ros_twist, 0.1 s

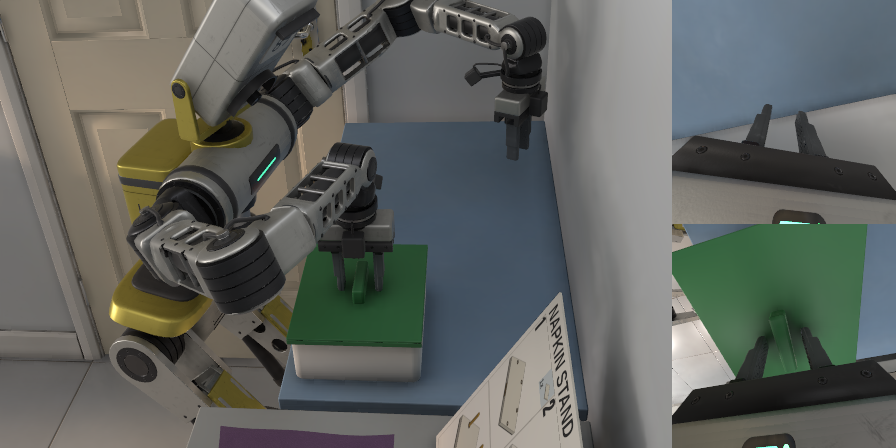R 303 -107 103, 0 0 -100, 98 22 0, 47. L 476 285 142, 0 0 -100, 24 97 0, 34. Base. Camera 690 -1096 936, -32 76 -56, 94 34 -8

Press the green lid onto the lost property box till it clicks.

right_twist: {linear: {x: -0.002, y: -0.001, z: 0.008}, angular: {x: 0.00, y: 0.00, z: 0.00}}
right_gripper: {position: 0.056}
left_twist: {linear: {x: 0.000, y: 0.000, z: 0.000}, angular: {x: 0.00, y: 0.00, z: 0.00}}
left_gripper: {position: 0.034}
cmd_vel: {linear: {x: 0.000, y: 0.000}, angular: {z: 0.00}}
